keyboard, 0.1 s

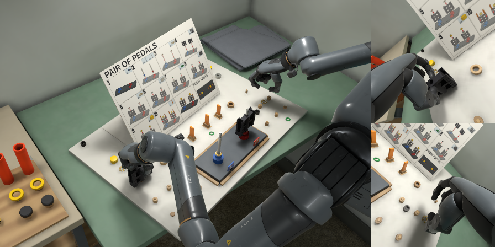R 284 952 1132, -2 100 -2, -85 0 52, 17, tips 17 23 108, 26 70 109, 6 43 75, -13 40 67. L -137 974 782, 0 100 0, 75 0 -67, 6, tips 17 -29 107, 25 -60 109, 6 -44 67, -13 -40 59. Base. Camera 1045, 0 71 71, 100 0 0

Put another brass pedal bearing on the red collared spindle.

R> d2 f11 w4 L> r12 x6
